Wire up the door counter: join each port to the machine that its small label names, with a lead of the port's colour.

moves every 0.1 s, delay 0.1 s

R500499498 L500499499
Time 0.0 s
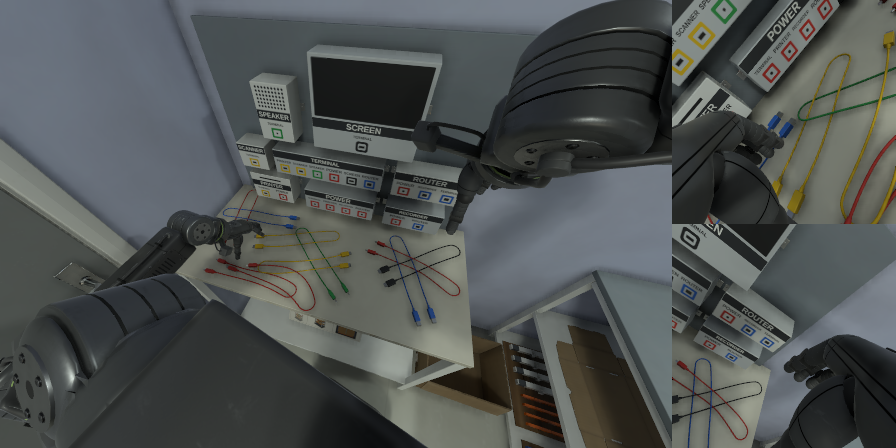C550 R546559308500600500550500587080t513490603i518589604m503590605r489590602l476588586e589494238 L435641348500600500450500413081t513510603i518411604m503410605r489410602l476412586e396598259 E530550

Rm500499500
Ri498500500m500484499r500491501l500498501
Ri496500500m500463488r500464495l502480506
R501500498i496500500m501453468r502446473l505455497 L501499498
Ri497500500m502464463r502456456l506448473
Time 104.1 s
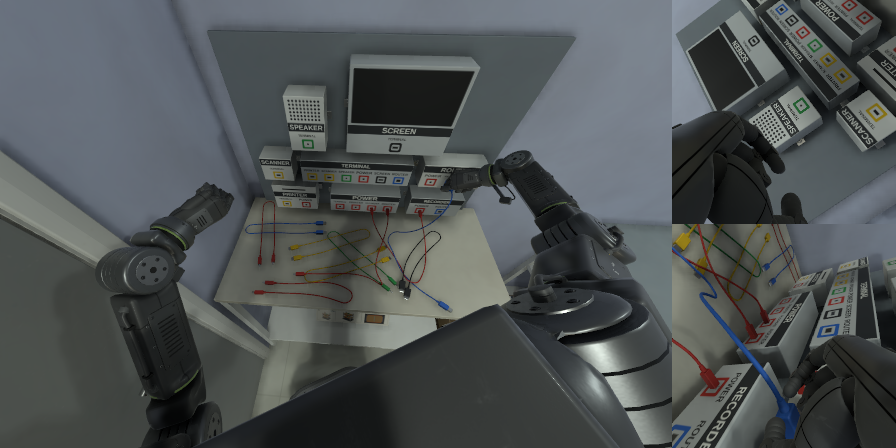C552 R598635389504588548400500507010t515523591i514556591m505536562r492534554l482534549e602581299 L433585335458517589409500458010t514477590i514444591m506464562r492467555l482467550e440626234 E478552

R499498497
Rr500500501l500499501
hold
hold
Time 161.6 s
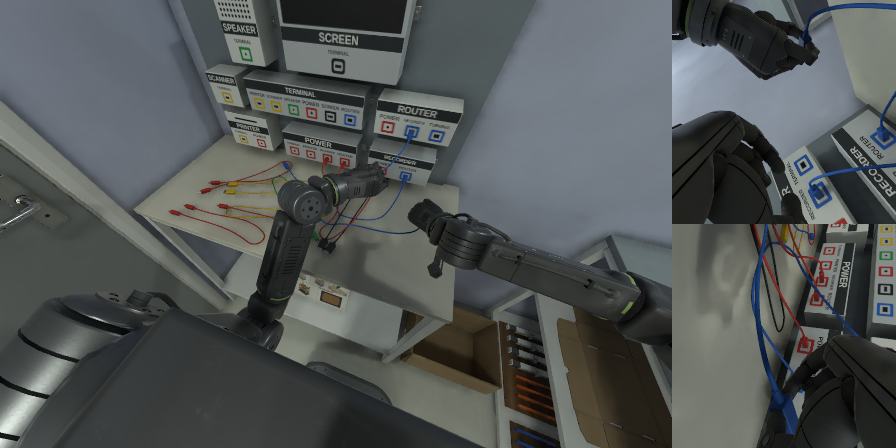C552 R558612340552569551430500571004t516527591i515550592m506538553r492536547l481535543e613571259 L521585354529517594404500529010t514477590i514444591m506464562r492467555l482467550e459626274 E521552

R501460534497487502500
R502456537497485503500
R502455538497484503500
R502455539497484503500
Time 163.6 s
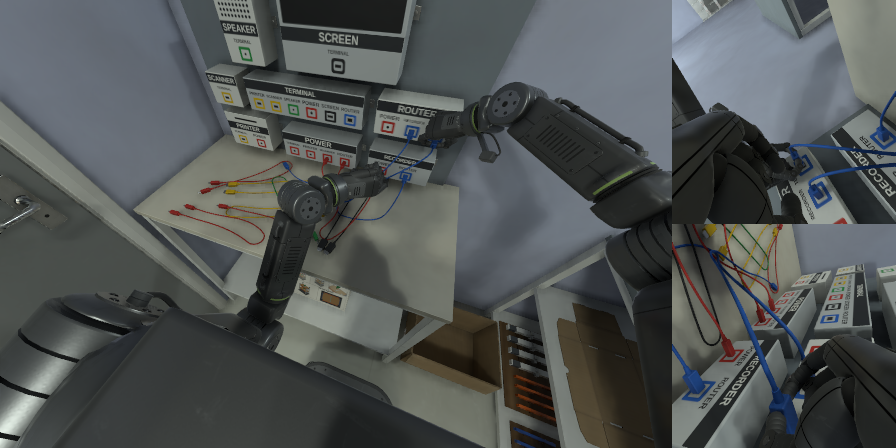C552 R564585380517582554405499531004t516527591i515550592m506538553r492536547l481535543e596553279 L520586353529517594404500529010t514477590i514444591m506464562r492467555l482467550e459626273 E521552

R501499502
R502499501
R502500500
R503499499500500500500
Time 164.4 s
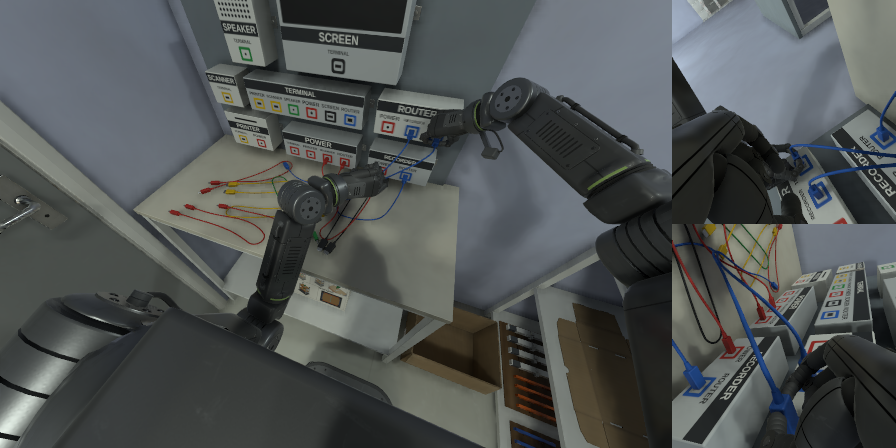C552 R565585382516583553405499531004t515527591i515550592m506538553r492536547l481535543e594553281 L520585354529517594404500529010t514477590i514444591m506464562r492467555l482467550e459626273 E521552

hold
R502499500
R500499502499500498500
R499499503499500496500
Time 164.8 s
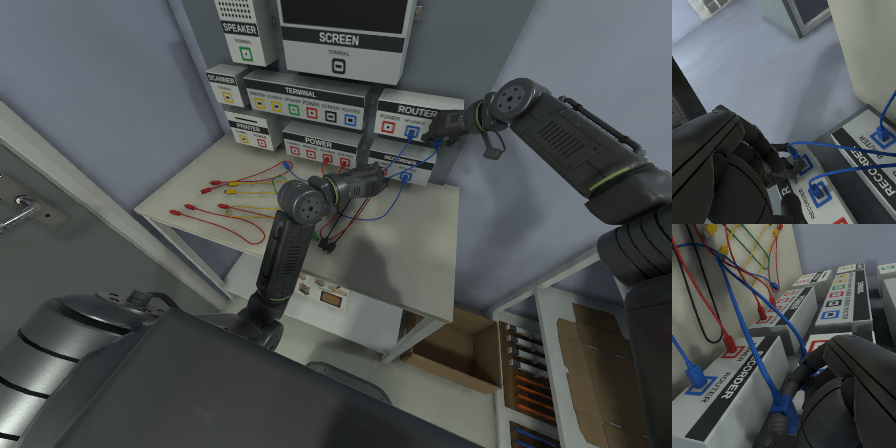C552 R566585381516583553405499531004t514527591i516550592m506538553r492536547l481535543e594553281 L521585354529517594404500529010t514477590i514444591m506464562r492467555l482467550e459626274 E521552

R499499504501501495500
R499499503504501495500
hold
hold
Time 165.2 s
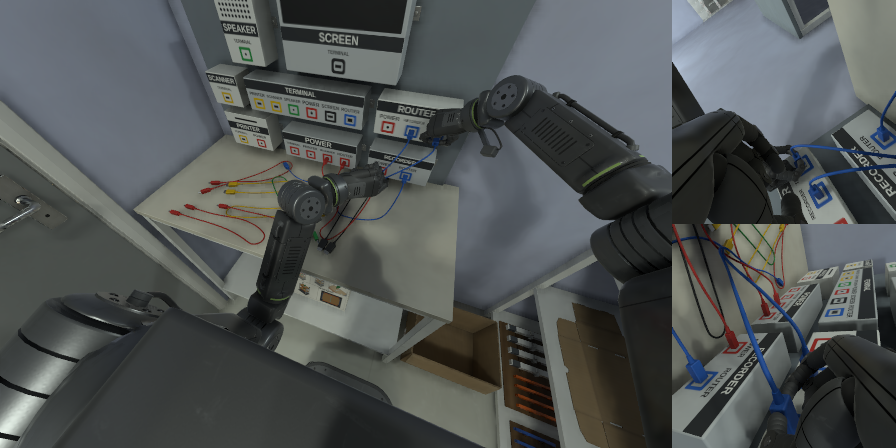C552 R565585383521582554405504531004t515527591i515550592m506538553r492536547l481535543e592552282 L521585354529517594404500529010t514477590i514444591m506464562r492467555l482467550e459626274 E521552

hold
R501499501
R501499502
R502499503
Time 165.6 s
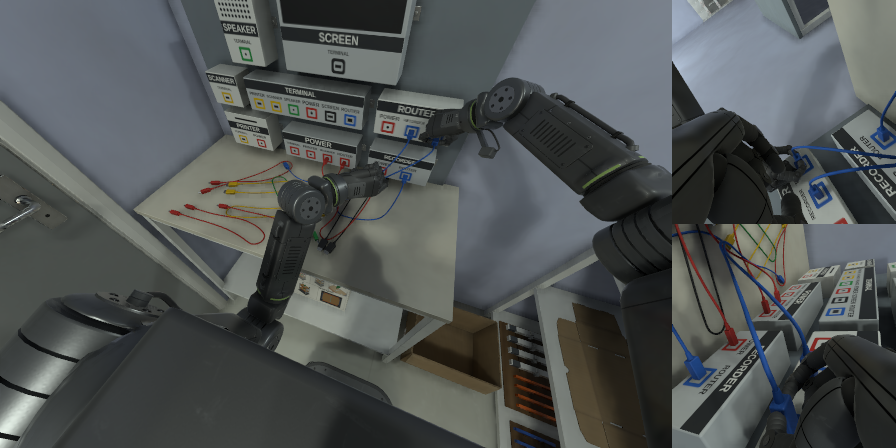C552 R565585383522581555405504531004t515527591i515550592m506538553r492536547l481535543e593552282 L521585354529517594404500529010t514477590i514444591m506464562r492467555l482467550e459626274 E521552

R502499504
R503499505
R502499505
R503499505
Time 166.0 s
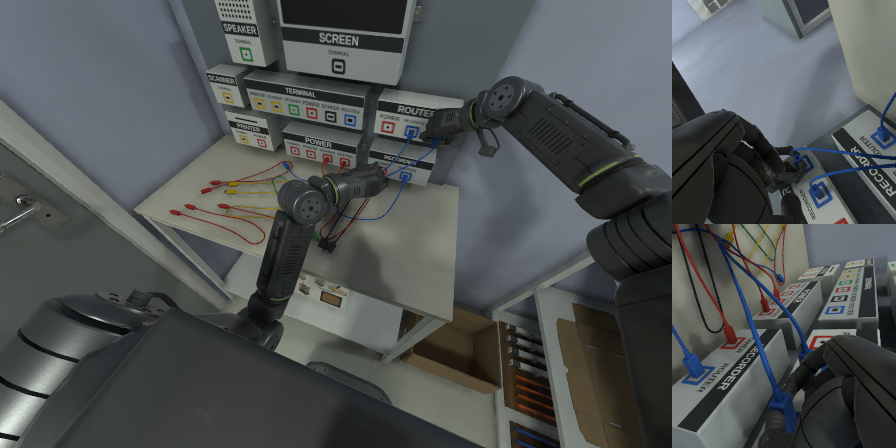C552 R566585384522581555405504531004t517527591i515550592m506538553r492536547l481535543e591552283 L521585354529517594404500529010t514477590i514444591m506464562r492467555l482467550e459626274 E521552

R503500505
hold
R502500503
hold
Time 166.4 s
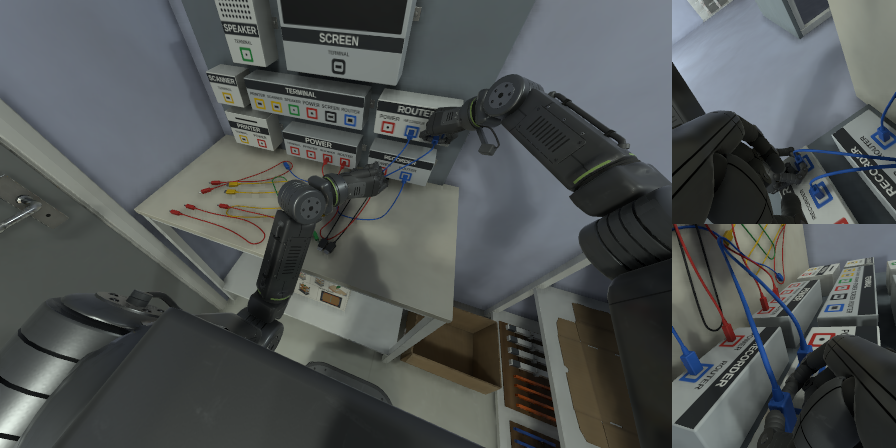C552 R566584386522581555405504531004t517527591i515550592m506538553r492536547l481535543e590552284 L521585354529517594404500529010t514477590i514444591m506464562r492467555l482467550e459626274 E521552

hold
R501500501
R500500499
R499500498e504497498
R499500497
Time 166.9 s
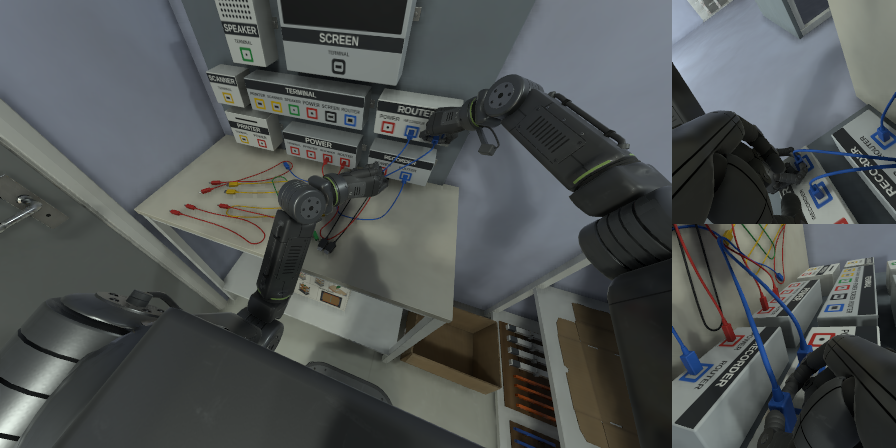C552 R566584386522581555405504531004t517527591i515550592m506538553r492536547l481535543e590552284 L521585354529517594404500529010t514477590i514444591m506464562r492467555l482467550e459626274 E521552

hold
hold
hold
Rt500521486i504480485
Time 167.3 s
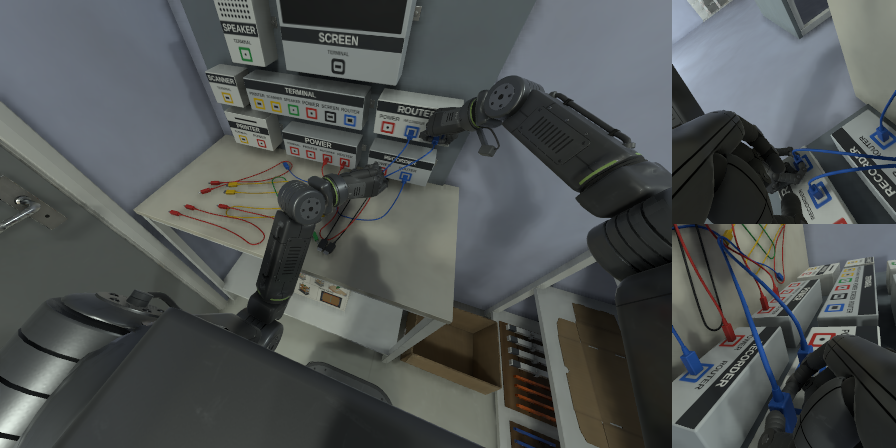C552 R566585385522581555405504531004t517527591i515550592m506538553r492536547l481535543e591551282 L520586354529517594404500529010t514477590i514444591m506464562r492467555l482467550e458626273 E521552

Rt500508496i502492496
Rt500499500i500501500
hold
Rt500498500i499502500
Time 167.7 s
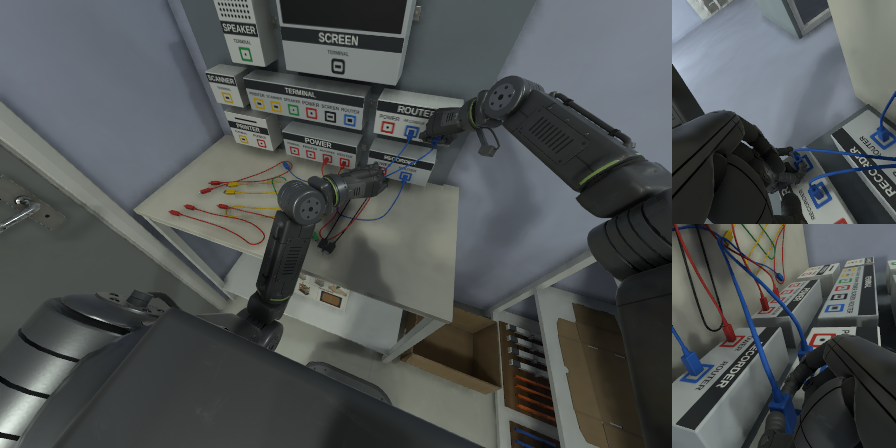C552 R566585384522581555405504531005t516526591i516551592m506538553r492536547l481535543e591551282 L520586353529517594404500529010t514477590i514444591m506464562r492467555l482467550e458626273 E521552

Rt500497500i499502500
Rt500494500i499506500m500500501r500499501l500500501
Rt499495499m500499505r500498503
Rt499498499i500504499m500498506r500499505l500499503
Rt498500499m500499506r500499504l501498505
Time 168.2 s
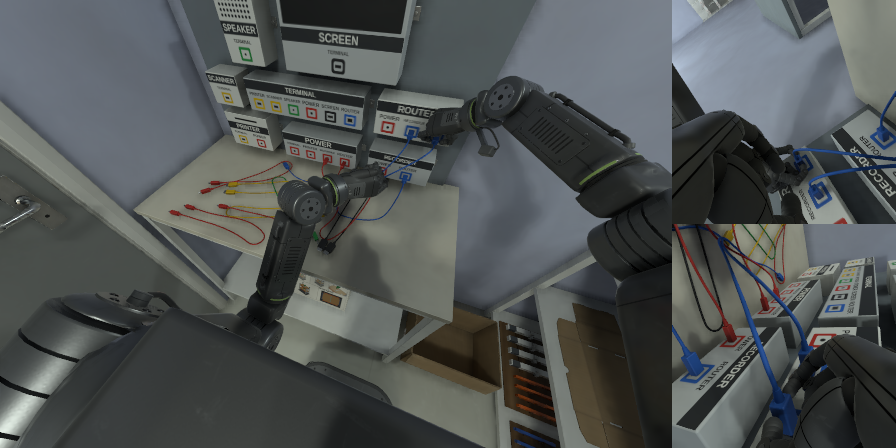C552 R566585384522581555405504531013t516521591i514556592m506537554r492535548l481535543e591552282 L520586353529517594404500529010t514477590i514444591m506464562r492467555l482467550e458626273 E521552

Rt499501500m500500505l501499503
Rr500500502
R499498498r500500502l500500501
R497491493
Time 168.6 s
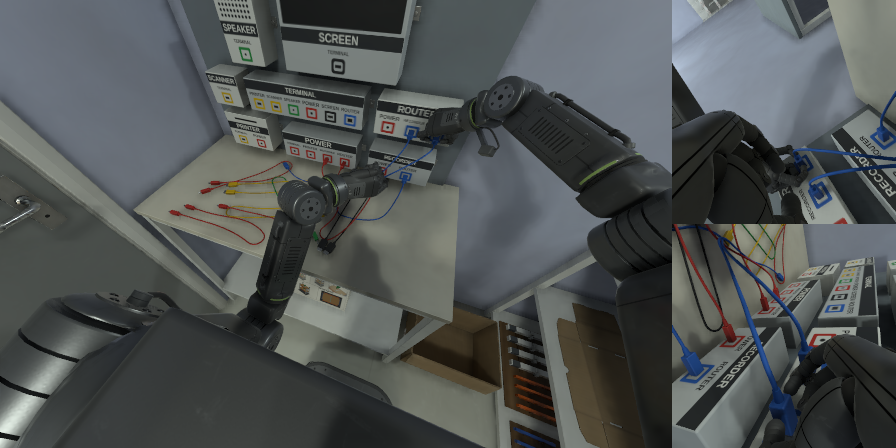C552 R566585384522581555405504531013t515521590i515557591m506536561r492534552l482534547e591551282 L520586353529517594404500529010t514477590i514444591m506464562r492467555l482467550e458626273 E521552

R495482487m500500501r500500502
R491476475r500500502l500500501
R488475464
R483477453502500500500l500500501e534481471
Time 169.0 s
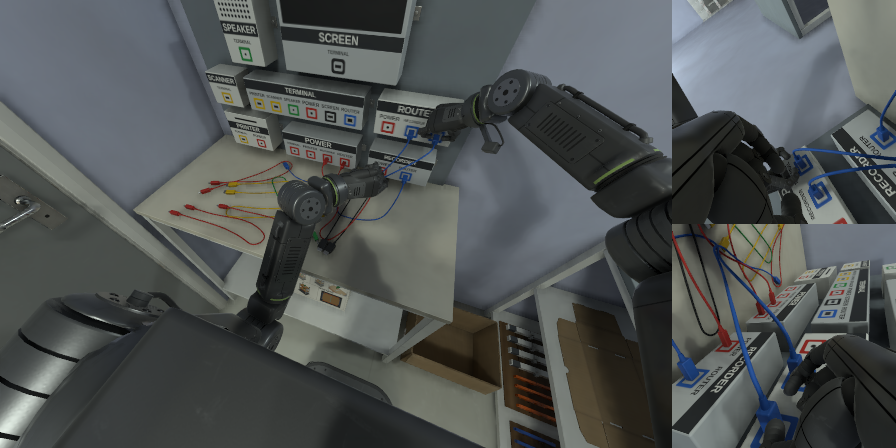C553 R564580381522580555405504532013t515521590i515557591m506536562r492534555l482534548e595549280 L520586353529517594404500530010t514477590i514444591m506464562r492467555l482467550e459626273 E521552

R480480445504500499500l501499501
R481485439506501499500l501499501
R486489437507501498500
R502496439508502498500
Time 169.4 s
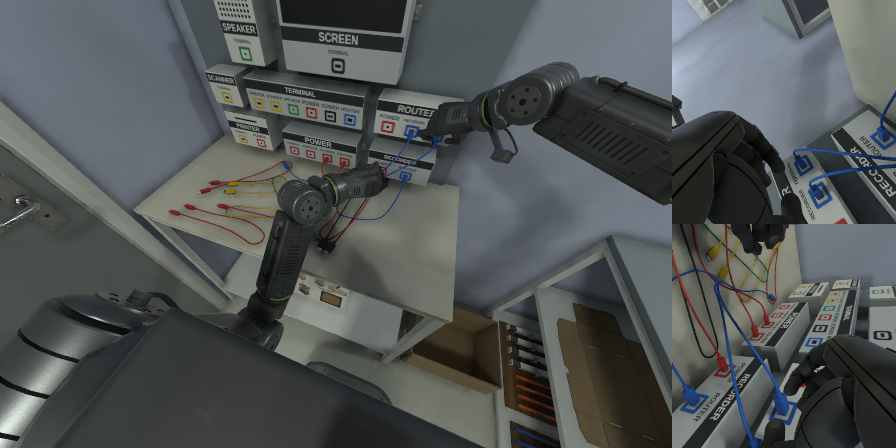C552 R558573364524577559406504533013t515521590i515557591m506536562r492534555l482533550e607542268 L520585354529517594404500530010t514477590i514444591m506464562r492467555l482467550e459626274 E521552

R520502444508502498500
R537507451508502498500
R544509460508502498500e528512444
R534508474505501498500e518506459
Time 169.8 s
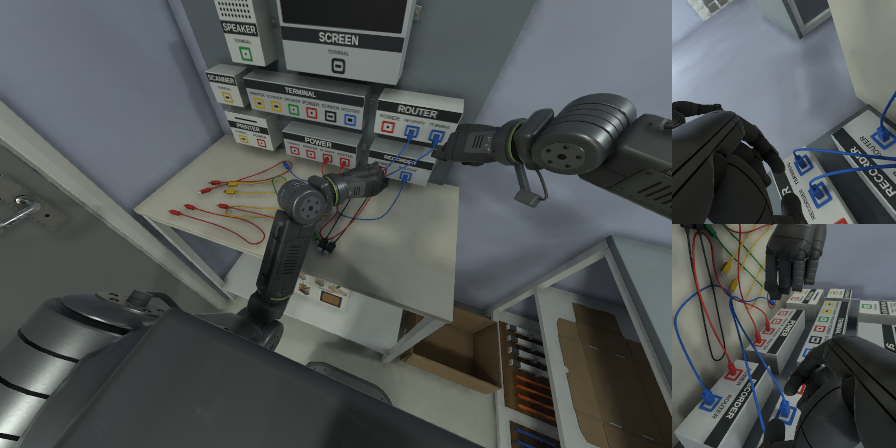C552 R563572344527570566406503535013t515522590i515557591m506536562r492534555l482533550e620543251 L520585354529517594404500530010t514477590i514444591m506464562r492467555l482467550e459626274 E521552

R517504487e508504480
Re502501495
hold
hold
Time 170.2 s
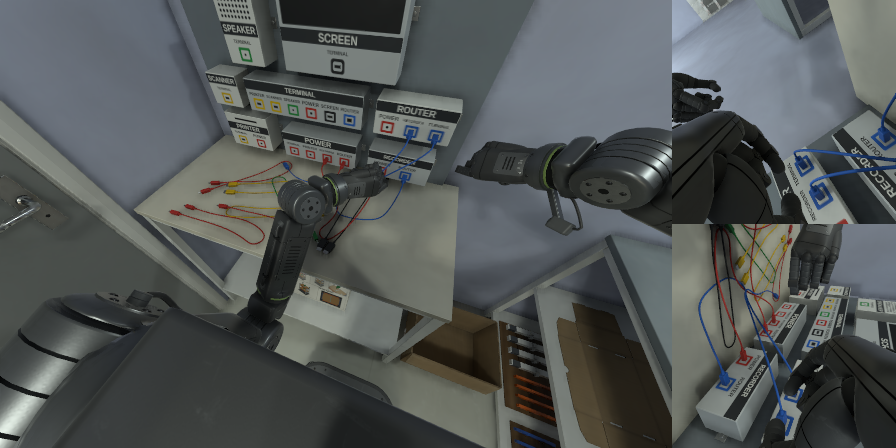C552 R572574338528567569407502536013t515522590i515557591m506536562r492534555l482533550e624545241 L520585354529517594404500530010t514477590i514444591m506464562r492467555l482467550e458626274 E521552

hold
Re500514503
Re500526505
Re498537505
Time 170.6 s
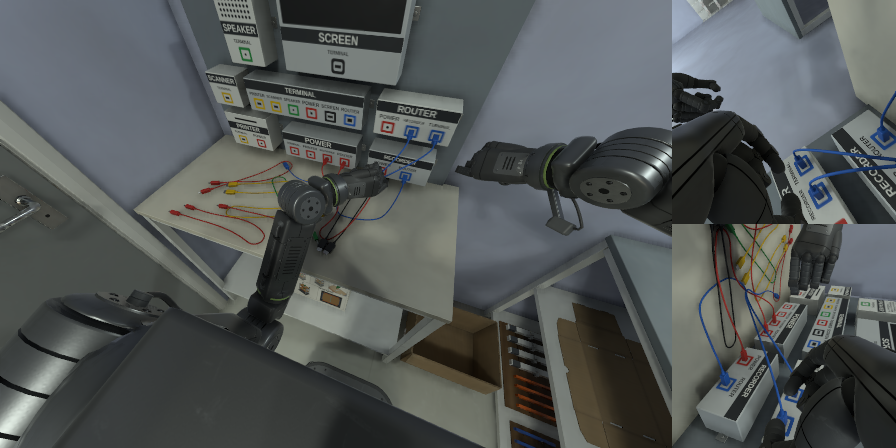C552 R572574338529567569407503536013t515522590i515557591m506536562r492534555l482533550e624546241 L520586354529517594404500529010t514477590i514444591m506464562r492467555l482467550e458626274 E521552

Re497540506
Re494542508
Re491543509
Re488544510
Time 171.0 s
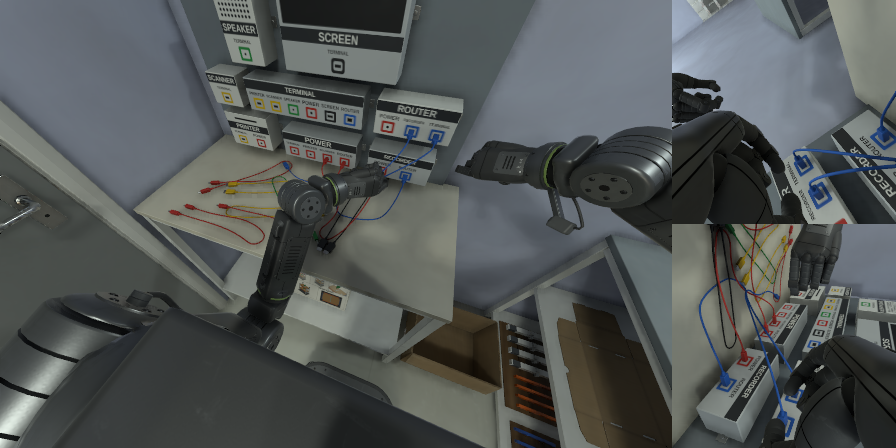C552 R572574338528567569407503536013t515522590i515557591m506536562r492534555l482533550e623559243 L520585354529517594404500529010t514477590i514444591m506464562r492467555l482467550e458626274 E521552

Re484545512
Re480547513
Re475548515
Re477539513
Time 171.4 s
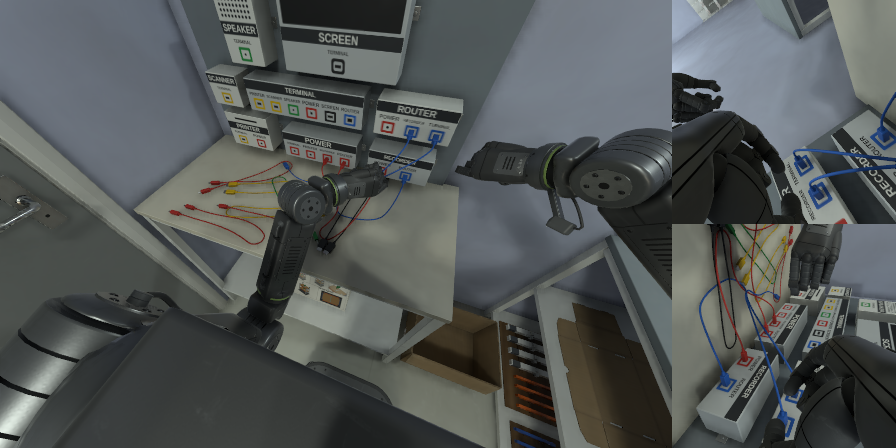C552 R572574338528567569407503536013t515522590i515557591m506536562r492534555l482533550e618575247 L520586354529517594404500530010t514477590i514444591m506464562r492467555l482467550e458626274 E521552

hold
hold
hold
hold
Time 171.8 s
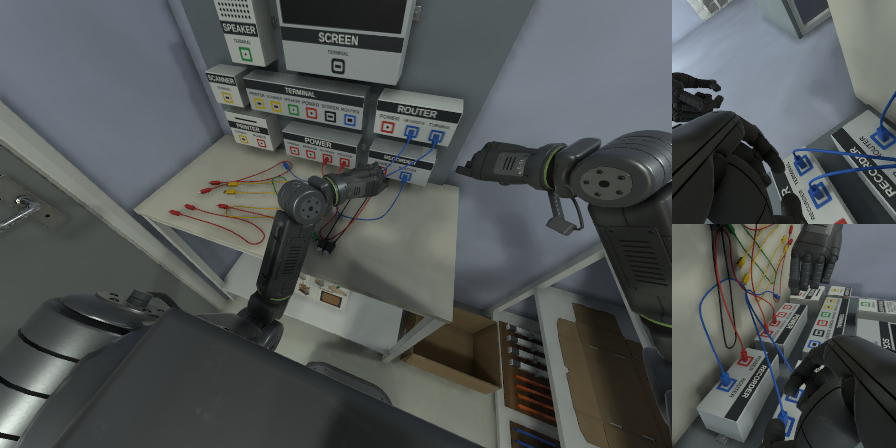C552 R572574338528567569407503536013t515522590i515557591m506536562r492534555l482533550e613584250 L520586354529517594404500529010t514477590i514444591m506464562r492467555l482467550e459626274 E521552

R517503488504501499500e512499476
R536508476507502498500
R551511466509502497500
R554512462508502497500
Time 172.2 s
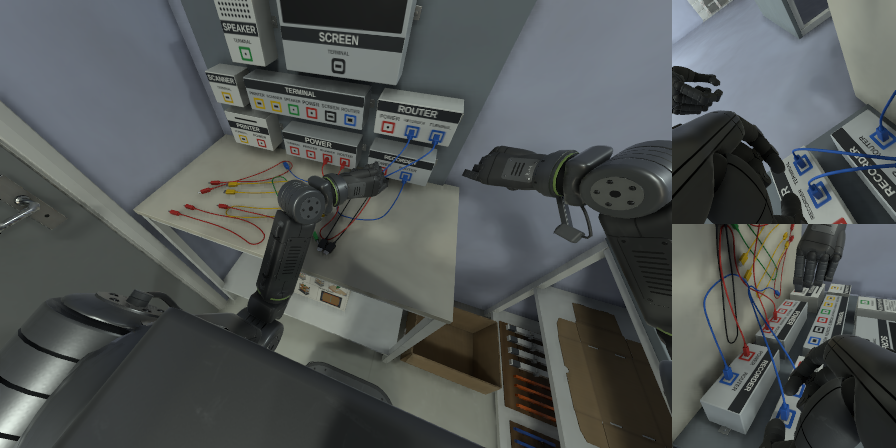C553 R577575335530564571407502537013t515522590i515557591m506536562r492534555l482533550e617584242 L521586354529517594404500530010t514477590i514444591m506464562r492467555l482467550e459626273 E521552

R553512463508502497500
R552513465508502497500
R550512467508502497500
R548511467507502497500e506454435
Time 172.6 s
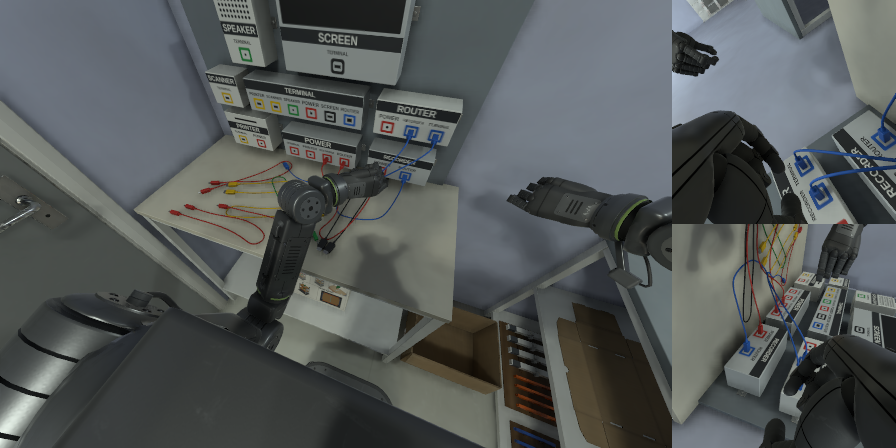C552 R596580323533555576408501539013t515522590i515557591m506536562r492534555l482533550e623580216 L520585354529517594404500530010t514477590i514444591m506464562r492467555l482467550e458626274 E521552

R543509470506502497500e500465448
R539509473506502497500e491497462
R536509475506502498500e483529472
R535509476505502498500e480539478
